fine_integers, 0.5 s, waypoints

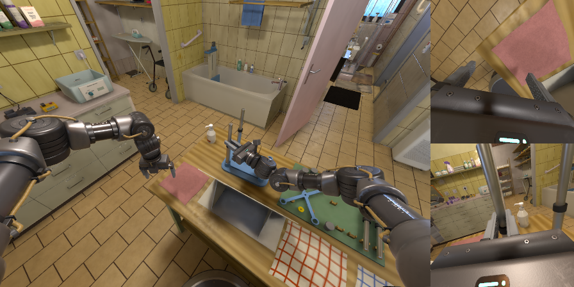R 679 -94 195, 76 65 3, 65 -76 -1, 16. L 560 228 109, 0 0 -100, 0 -100 0, 110. Base. Camera 127 -3 731, 71 -3 -70, -5 -100 0
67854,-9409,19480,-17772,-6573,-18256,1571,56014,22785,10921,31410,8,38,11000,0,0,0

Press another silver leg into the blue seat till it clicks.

67915,-9522,17394,-18013,-6644,-18045,0,56252,22738,10742,31414,5,-17,11000,-2,0,1
